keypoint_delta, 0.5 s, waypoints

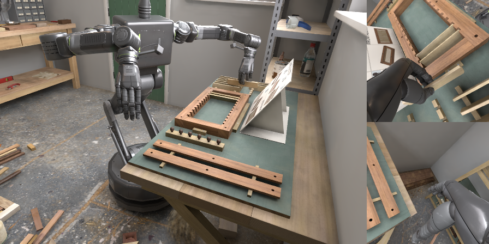R -140 346 735, 0 100 0, 20 0 -98, 96, tips 15 -12 123, 21 106 124, 4 106 125, -13 107 122, -28 104 102. L 362 443 1360, 15 95 26, 39 -30 87, 0, tips 15 -40 124, 23 -55 126, 6 -55 125, -10 -42 57, -22 -41 52. Base. Camera 1333, 2 47 88, 100 -5 0

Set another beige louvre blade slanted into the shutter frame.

R501500500 L402507389517486523521488533t506459475i496523488m498521487r501500500l500499499 B500500500
